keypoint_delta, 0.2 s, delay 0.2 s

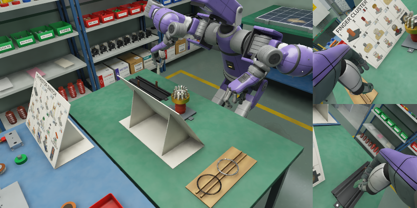R -29 571 1161, -1 100 0, -87 -1 49, 2, tips 16 34 124, 16 57 125, 6 45 63, -10 43 56. L 282 590 807, 0 100 0, 97 0 26, 33, tips 15 -22 124, 24 -71 125, 6 -71 125, -10 -40 66. Base. Camera 794, -4 58 81, 100 7 0

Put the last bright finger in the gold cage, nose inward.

R556479400498499503504500495t502511497i502489496m500500500r500499501 L500500500505500501496500499t500500500i500500500m500500500r500500500 B500500500
